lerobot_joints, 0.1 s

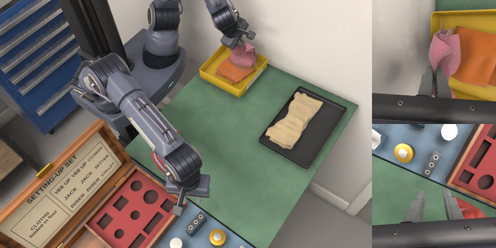R joints -7 47 -30 51 2 82 47, 608 -322 182, 0 0 -100, -86 -50 0, 31. L joints -33 14 -32 125 -53 56 33, 353 321 133, 3 48 -88, -6 -87 -48, 4. Torso joints 525. Camera 889 -548 1091, -41 38 -83, 78 62 -10
{"right_j1.pos": -7.2, "right_j2.pos": 47.2, "right_j3.pos": -29.7, "right_j4.pos": 50.5, "right_j5.pos": 1.9, "right_j6.pos": 81.6, "right_j7.pos": 46.5, "right_grip.pos": 28, "left_j1.pos": -33.5, "left_j2.pos": 14.4, "left_j3.pos": -32.2, "left_j4.pos": 124.9, "left_j5.pos": -52.5, "left_j6.pos": 56.4, "left_j7.pos": 33.5, "left_grip.pos": 4, "t1.pos": 525.0}

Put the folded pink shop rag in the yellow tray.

{"right_j1.pos": -7.2, "right_j2.pos": 47.2, "right_j3.pos": -29.7, "right_j4.pos": 50.5, "right_j5.pos": 1.9, "right_j6.pos": 81.6, "right_j7.pos": 46.5, "right_grip.pos": 28, "left_j1.pos": -33.1, "left_j2.pos": 15.9, "left_j3.pos": -32.3, "left_j4.pos": 125.7, "left_j5.pos": -53.0, "left_j6.pos": 54.5, "left_j7.pos": 35.1, "left_grip.pos": 0, "t1.pos": 525.0}
